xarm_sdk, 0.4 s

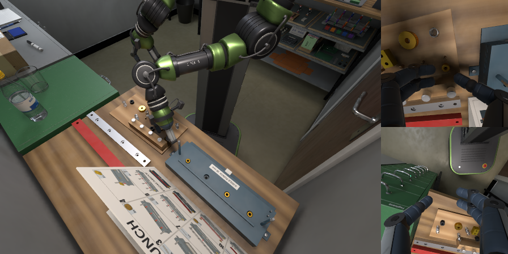R 147 -294 103, 0 0 -100, -5 100 0, 42, tips 0 -30 146, 12 29 147, -12 29 146. L 417 -99 38, 0 -1 -100, 60 80 -1, 28, tips 0 23 130, 12 -22 131, -12 -22 131. Base. Camera 733 97 604, -55 -17 -82, -33 95 2
right.set_servo_cartesian([146.9, -294.4, 102.9, -179.8, 0.0, -177.1])
right.set_gripper_position(284)
right.move_thumb(0.0, -30.2, 145.8)
right.move_index(11.5, 29.2, 146.8)
right.move_middle(-11.5, 29.1, 146.2)
left.set_servo_cartesian([416.8, -98.6, 38.3, -179.6, 0.1, 143.2])
left.set_gripper_position(192)
left.move_thumb(0.0, 23.3, 130.0)
left.move_index(11.5, -22.3, 131.3)
left.move_middle(-11.5, -22.2, 130.9)
base.move(0.0, 0.0, 0.0)

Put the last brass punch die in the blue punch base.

right.set_servo_cartesian([147.1, -294.6, 102.8, -179.7, 0.0, -177.1])
right.move_thumb(0.0, -30.1, 145.9)
right.move_index(11.5, 28.9, 146.8)
right.move_middle(-11.5, 29.3, 146.2)
left.set_servo_cartesian([417.3, -98.8, 9.3, -180.1, -0.1, 143.2])
left.move_thumb(0.0, 23.4, 129.9)
left.move_index(11.5, -22.4, 131.2)
left.move_middle(-11.5, -22.3, 130.8)
base.move(0.0, 0.2, 0.0)
